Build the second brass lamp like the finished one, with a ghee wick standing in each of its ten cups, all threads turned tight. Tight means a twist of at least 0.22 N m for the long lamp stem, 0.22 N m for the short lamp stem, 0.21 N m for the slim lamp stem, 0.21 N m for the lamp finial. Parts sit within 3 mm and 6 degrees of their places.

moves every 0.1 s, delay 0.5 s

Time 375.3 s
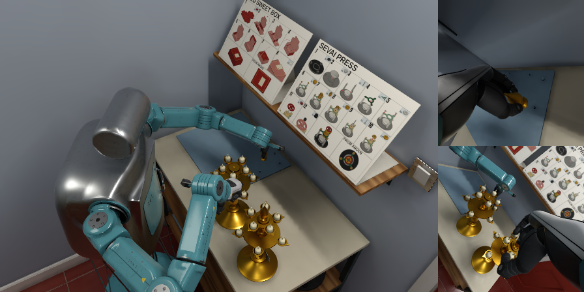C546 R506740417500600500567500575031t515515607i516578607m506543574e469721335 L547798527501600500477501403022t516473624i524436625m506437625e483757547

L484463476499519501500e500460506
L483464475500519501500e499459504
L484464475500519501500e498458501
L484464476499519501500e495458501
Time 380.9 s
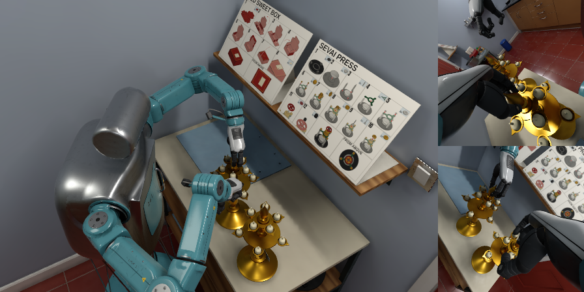C546 R506740417500600500567500575031t515515607i516578607m506543574e469720335 L513755476500600500494500600023t514474624i524436626m506436625e479726559

L499500500500547500500e518493462
L499499500500530499500
L499499500501511499500
hold
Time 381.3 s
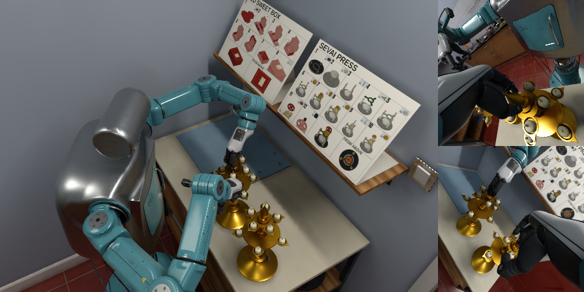C546 R506740417500600500567500575031t515515607i516578607m506543574e469720335 L513755476500600500563500577023t515474624i524436626m506437625e490728545

hold
hold
L500500500500497500500t500493499i499504499m500503499
L500500500500493500500t499500500i500501500m500501500
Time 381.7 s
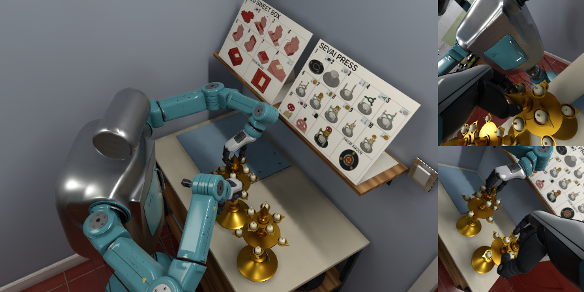C546 R506740417500600500567500575031t515515607i516578607m506543574e469721335 L513755476500600499591501542023t516474624i524436626m506437625e494726535

L500500500500488500500t500501500i500499500m500499500
L500500500500484499500t501501500i500498500m500498500
L501500500500481500500t501501500i500497500m500497500e492498517
L500500501500481500500t501502500i500497500m500497500
L500500501500481500500t500504500i500494500m500494500
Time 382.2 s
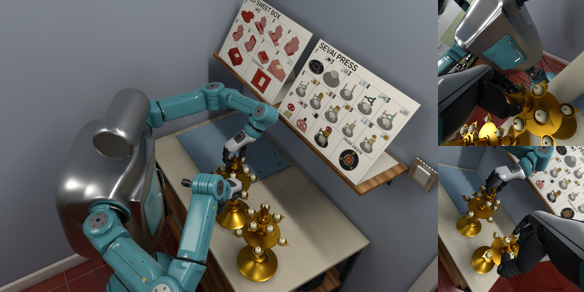C546 R506740417500600500567500575031t515515607i516578607m506543574e469721335 L513755476499600500590501544024t515475625i524436626m506437626e494726536

L500500500500481500500t500503500
L500500500500482500500t500500499
L500500500499482500500t500499500i499499500
L500500500499481500500
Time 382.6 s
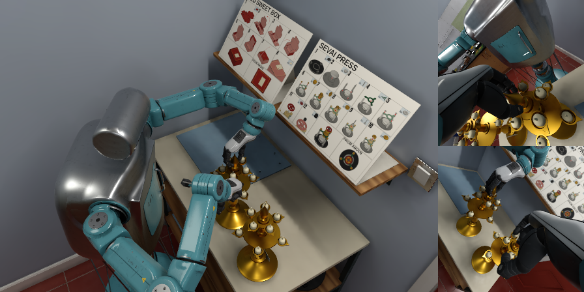C546 R506740417500600500567500575031t515515607i516578607m506543574e469721335 L513755476500600500576500564028t515477625i524433626m506434626e491726542

L500500500500481500500e490495514
L500500500500482500500
L500500500500482500500
L500500501500481500500
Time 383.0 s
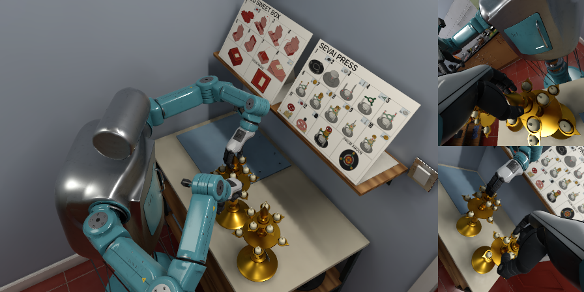C546 R506740417500600500567500575031t515515607i516578607m506543574e469721335 L513755476500600500556500583036t515479624i524428626m506429626e488727548

L500500500499481500500
L500500500499482500500
L500500500500482500500
L500500500500482500500
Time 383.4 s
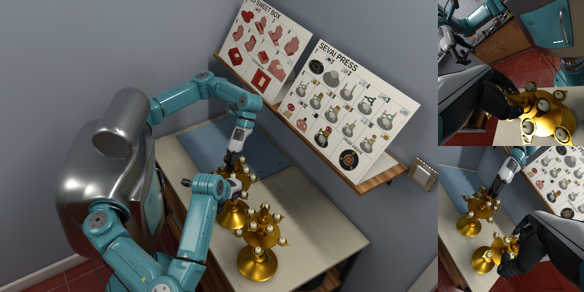C546 R506740417500600500567500575031t515515607i516578607m506543574e469720335 L513755476500600500531500595035t515479625i523428626m506429626e484725554

L500500500500481500500
L500500500500481500500
L500499500500482500500e492491507
L500500500500482500500
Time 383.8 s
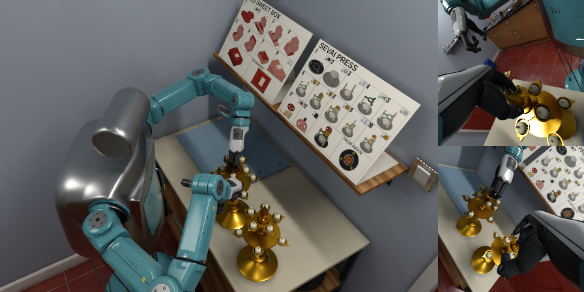C546 R506740417500600500567500575031t515515607i516578607m506543574e469720335 L513755476500600500504500600035t515479625i523428626m506429626e480724559

L500500500500481500500
L500500500499481500500
L500500500500482500500
L500499500500482500500
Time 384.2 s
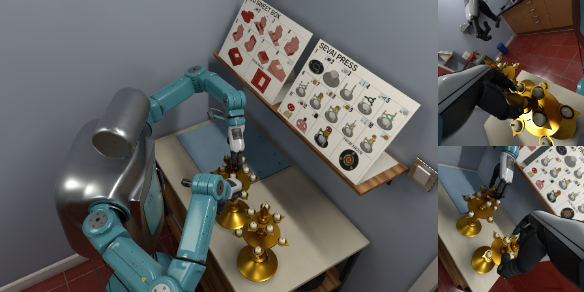C546 R506740417500600500567500575031t515515607i516578607m506543574e469720335 L513755476500600500476500597035t515479625i523428626m506429626e477722562

L500499500500483500500
L500500500500489500500
hold
hold
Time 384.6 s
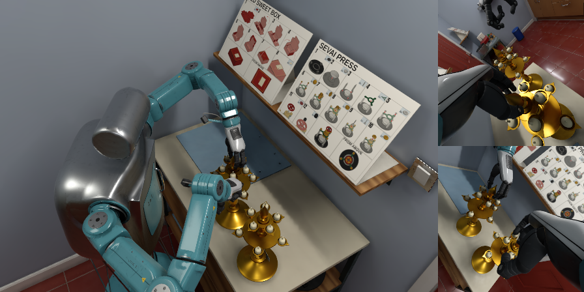C546 R506740417500600500567500575031t515515607i516578607m506543574e469720335 L513755476500600500451500587035t515479625i523428626m506429626e475720563

L500500500500500500500
hold
hold
L500500500500492500500
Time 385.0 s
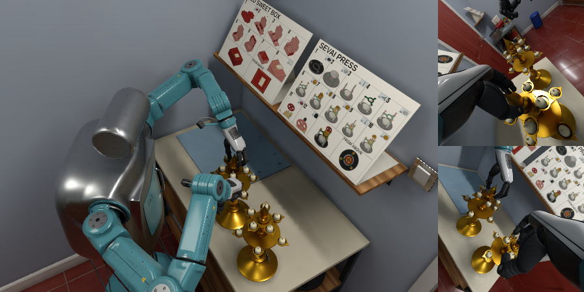C546 R506740417500600500567500575031t515515607i516578607m506543574e469720335 L513755476500600500435500576035t515479625i523428626m506429626e475719563

L500500500500485500500
L500500500500482500500
L500500500500481500500
L500500500500481500500e504489493
L499500500500481500500
L499500500500482500500
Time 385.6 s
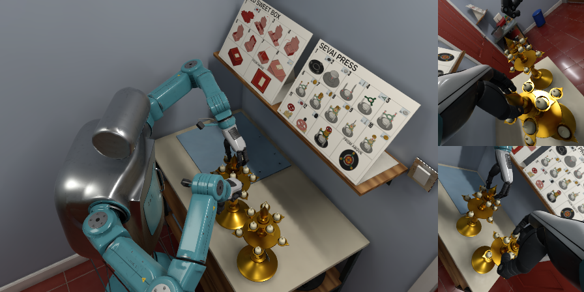C546 R506740417500600500567500575031t515515607i516578607m506543574e469720335 L513755476500600500429500570035t515479625i523428626m506429626e475718562

L500500500500482500500
L501500500500481500500
L500500500501481500500
L500500500501482500500
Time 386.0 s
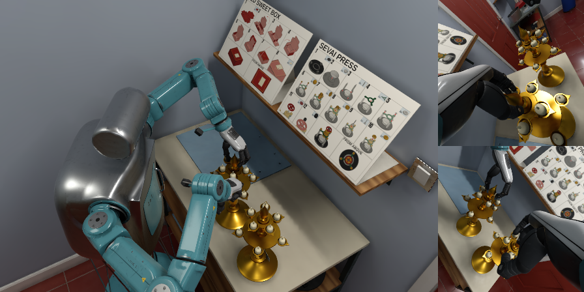C546 R506740417500600500567500575031t515515607i516578607m506543574e469720335 L513755476500600500412500548035t515479625i523428626m506429626e477714560

L500500500500482500500
L500500500500481500500
L500500500500481500500
L500500499500482500500
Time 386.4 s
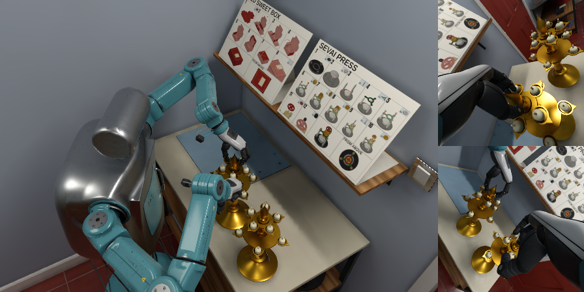C546 R506740417500600500567500575031t515515607i516578607m506543574e469720335 L513755476500600499402500522035t515479625i523428626m506429626e480711554

L500500499500482500500e507491483
L500500500501481500500
L500500500501481500500e505487481
L499500500500482500500e501482482
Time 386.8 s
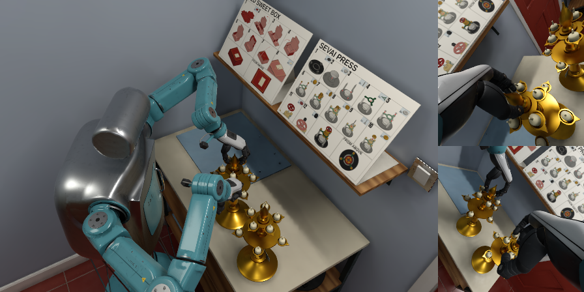C546 R506740417500600500567500575031t515515607i516578607m506543574e469720335 L513755476500600500400500495035t515479625i523428626m506429626e484708548

L499500500500482500500e499480483
L500500500500482500500e499482482
L501500500500482500500e498482481
L500500500500481500500e497482481
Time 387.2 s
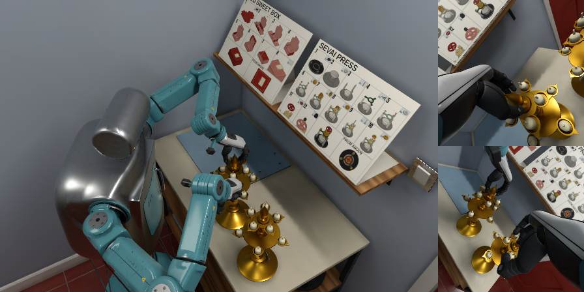C546 R506740417500600500567500575031t515515607i516578607m506543574e469720335 L513755476500600500405500468035t515479625i523428626m506429626e487704540

L499500500500481500500e496482481
L500499500500482500500e496484481
L500498500500483500500e496486483
L500498500500489500500
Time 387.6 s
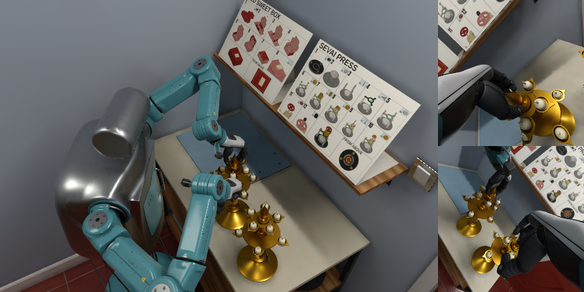C546 R506740417500600500567500575031t515515607i516578607m506543574e469720335 L513755476500600500418500443035t515479625i523428626m506429626e486696533

hold
hold
hold
L500500499500501500500t500494500i500506500m501506500e498497499
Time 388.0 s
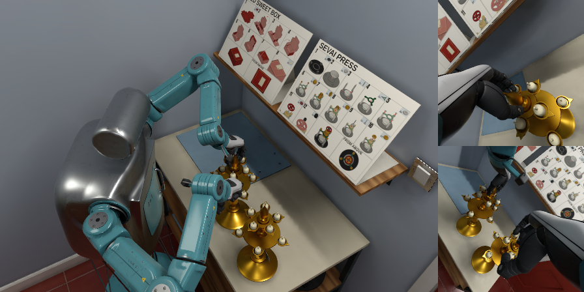C546 R506740417500600500567500575031t515515607i516578607m506543574e469720335 L513755476500600500436500423035t515479625i523428626m506429626e485689525

L500500500500503500500e495493499
L500500500500506500500t500494500i500507500m500506500e494492501
L500500500500511500500t500495499i500507499m500501499
L500500500500527500500t500497499i500503499m500503499e492499520
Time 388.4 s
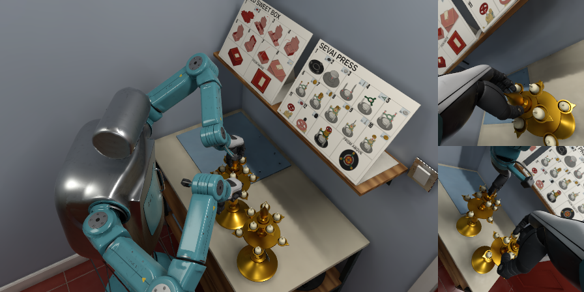C546 R506740417500600500567500575031t515515607i516578607m506543574e469720335 L513754476500600500441500419035t515479625i523428626m506429626e484689525

L500500500500544501500t500492498i500504499m500505498
L499500500500552500500t500491498i499505499m500506498
L499500500500553500500t500489497i499505498m500506498
L500500500500554500500t500488497i499506498m500507498
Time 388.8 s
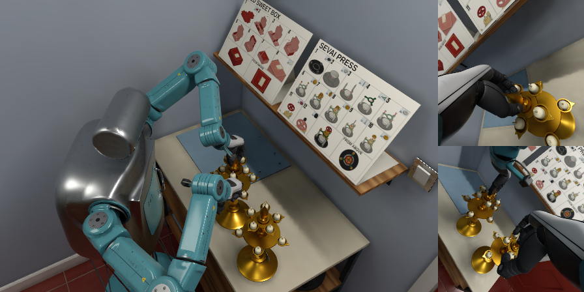C546 R506740417500600500567500575031t515515607i516578607m506543574e469720335 L513754476500600500434500425025t516473625i524434626m506433626e482686526

L500500500500554500500t500488497i499507498
L500500500499552500500
L500500500500550500500e486524529
L500500500500548500500i499506498
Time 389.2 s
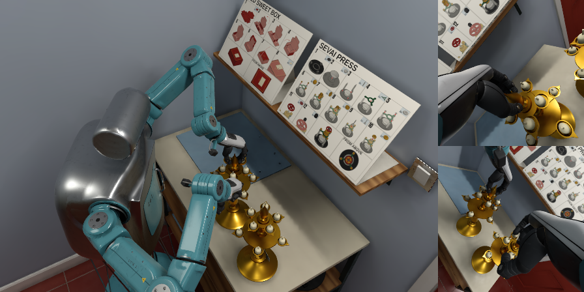C546 R506740417500600500567500575031t515515607i516578607m506543574e469721335 L513755476500600500401500485023t516472624i524434626m507434626e478692544

L500500499500547500500
L501500499500548500500e510529503
L501500500500550500500
L500500500500552500500
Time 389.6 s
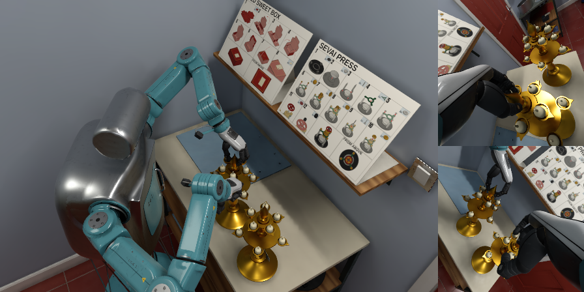C546 R506740417500600500567500575031t515515607i516578607m506543574e469720335 L513755476500600500418500558023t516472624i524435625m507434626e471704561

L500500499500553500500
L500500499500554500500
L500500499500554500500
L500500499501555500500e528503458
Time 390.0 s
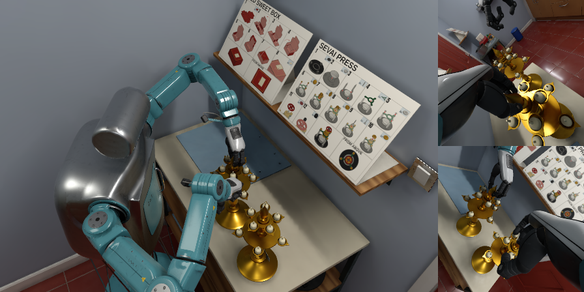C546 R506740417500600500567500575031t515515607i516578607m506543574e469720335 L513755476500600500475500597023t516473624i524435625m507435626e475714562

L500500499501555499500e524495456
L500500499501545500500
L500500499501524500500
Lt498486496
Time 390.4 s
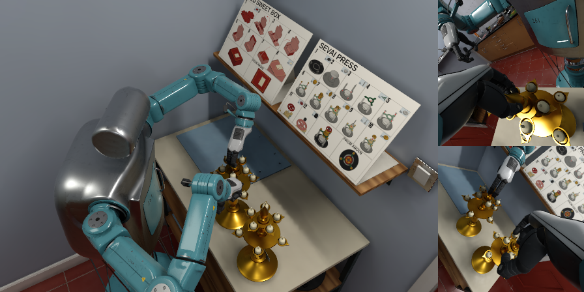C546 R506740417500600500567500575031t515515607i516578607m506543574e469720335 L513755476500600499550501587023t516473624i524435625m507435626e486720550

L499500499
hold
Lt498489497i499504499m500505498
L500500499502498500500t499496499i500502499m500502499
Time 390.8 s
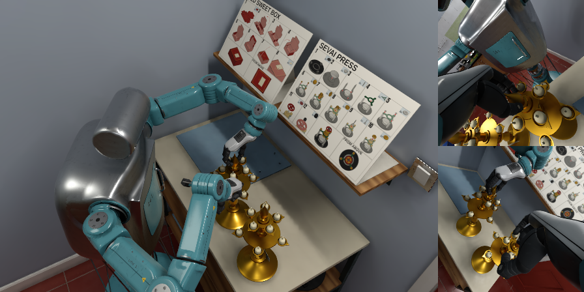C546 R506740417500600500567500575031t515515607i516578607m506543574e469720335 L513755476500600498590501543023t517473625i524435625m507435626e493720537

L500500499501493500500t500501500i500499500m500499500
L500500499501477500500t500501500i500499500m500499500e491495518
L500500500501460500500t500501500i500498500m500498500
L499500501501450500500t500501500i500498500m500497500
L499501501501448500500t500501500i500498500
